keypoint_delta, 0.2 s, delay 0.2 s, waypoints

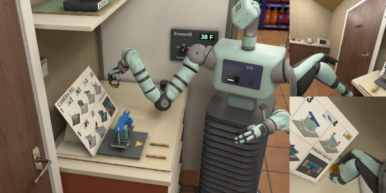R -168 770 1551, -1 100 1, -89 -1 46, 14, tips 13 21 104, 12 57 105, 5 38 53. L 367 770 1078, -87 45 19, 32 25 91, 81, tips 13 10 103, 18 -89 104, 3 -89 105. Base. Camera 952, 0 48 88, 100 1 0

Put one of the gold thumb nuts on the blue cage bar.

R519487343490500510510500486t500511497i502487497m500500501 L500500501499500499499499499 B500500500
